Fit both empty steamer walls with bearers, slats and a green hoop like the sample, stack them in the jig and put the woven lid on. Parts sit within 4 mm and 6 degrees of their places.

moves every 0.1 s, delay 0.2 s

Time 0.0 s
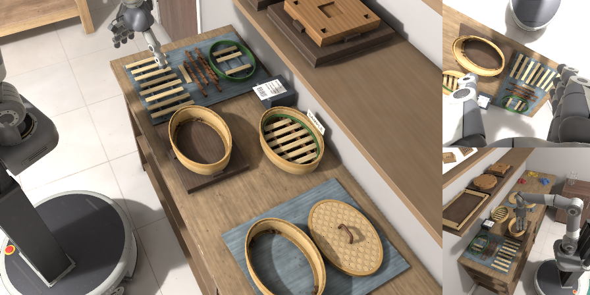C552 R436734529499600500425499567152t500408676i530590678m500590678r470590678e345654491

hold
B500500498
B500500492
B500500483
B499500475
R500500499 B499500467
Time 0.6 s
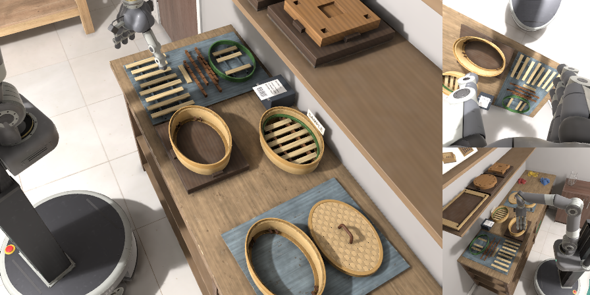C552 R437734528499600500427499568152t500408676i530590678m500590678r470590678e346654491

R500500499 B499500460
R501500499 B500500453
B499500446
B499500440
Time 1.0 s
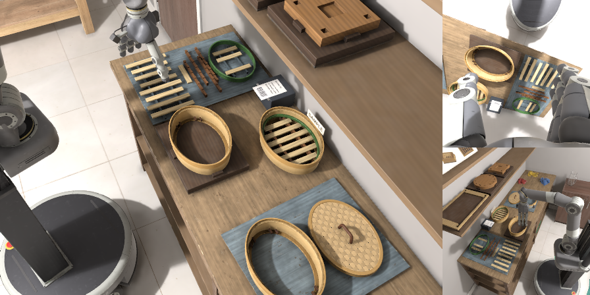C552 R442734514499600500434499575152t500408676i530590678m500590678r470590678e347654488

B499500435
B499500430
R500500500 B499500426
B499500423
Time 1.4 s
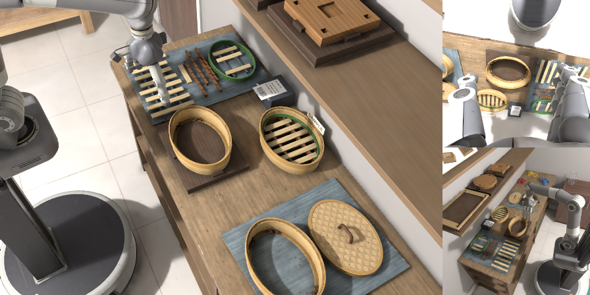C552 R447734490500600501450499586152t500408676i530590678m500590678r470590678e349654483

R500500499 B498500421
B498500419
B499500419
B499500419
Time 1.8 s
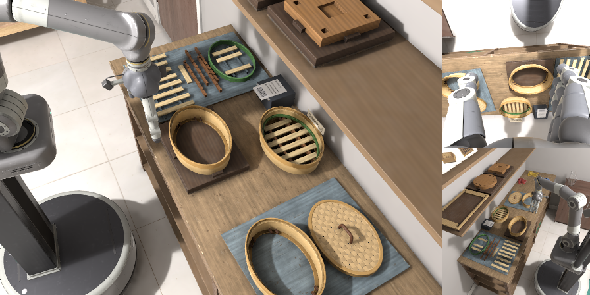C552 R447734459500600501472499596152t500408676i530590678m500590678r470590678e350654475

B498500420
B498500422
B499500424
B499500427
